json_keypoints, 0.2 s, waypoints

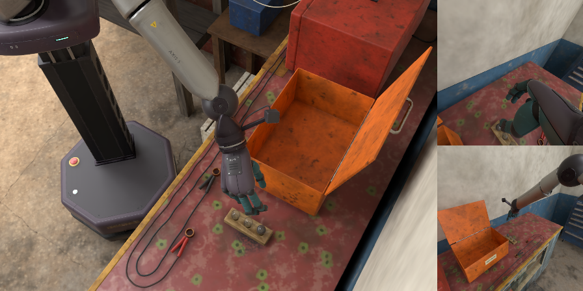R 623 483 246, 13 39 -91, 95 -32 0, 42, tips 15 18 124, 24 75 125, 6 75 125, -10 40 67, -22 39 60. Camera 1017 353 1137, -52 6 -85, 20 98 -5
{"arm": {"points": [607.6, 436.1, 355.5, 594.0, 492.5, 246.0, 652.6, 472.5, 245.9], "thumb": [15.0, 18.3, 124.1], "index": [23.6, 75.1, 125.2], "middle": [6.0, 75.3, 124.9], "ring": [-9.7, 40.2, 66.5], "little": [-21.7, 39.3, 59.7]}}

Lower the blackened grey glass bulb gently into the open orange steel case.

{"arm": {"points": [607.7, 435.9, 321.5, 593.9, 492.4, 212.0, 652.9, 472.3, 212.0], "thumb": [15.1, 18.4, 124.1], "index": [23.6, 75.1, 125.1], "middle": [6.0, 75.5, 124.9], "ring": [-9.8, 40.0, 66.0], "little": [-21.3, 39.0, 59.1]}}
